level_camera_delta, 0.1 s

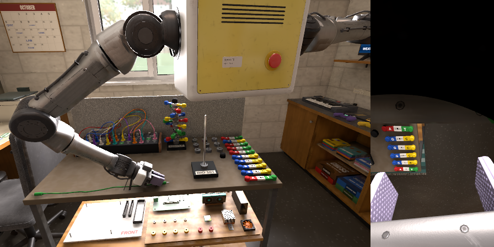R 445 57 1025, 0 100 0, 97 0 25, 94. L -112 506 663, 86 49 10, -11 0 99, 10. Camera 528, 0 36 93, 100 1 0

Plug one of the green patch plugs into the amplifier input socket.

R500500500500500500500 L492471501501503504490
